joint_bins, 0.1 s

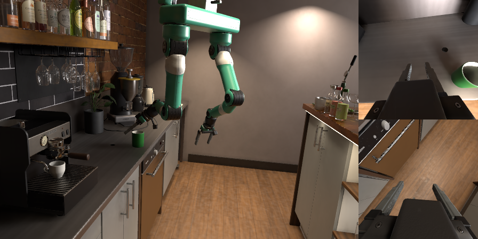R joints 26 -43 109 -2 -41 3, 110 -259 912, 38 -21 -90, -48 -88 0, 80. L joints -31 -5 99 136 73 -113, 359 170 1014, 63 40 -67, 52 -86 -3, 36. Torso joints 506. Base. Camera -867 1257 1471, 60 -77 -22, -78 -62 5

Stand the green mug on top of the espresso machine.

128 128 128 128 128 128 255 122 136 120 132 127 125 116 128 128 128 128
